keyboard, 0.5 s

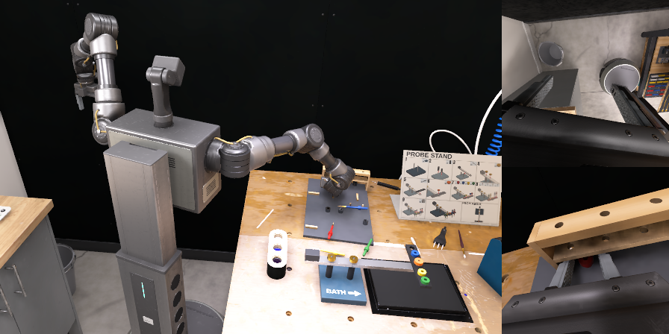R 414 1044 1628, 16 44 89, 98 0 -17, 42. L -714 739 1724, 0 100 0, 92 0 -39, 110. Base. Camera 1083, 1 51 86, 100 -2 0

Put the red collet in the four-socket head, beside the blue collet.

R> x20
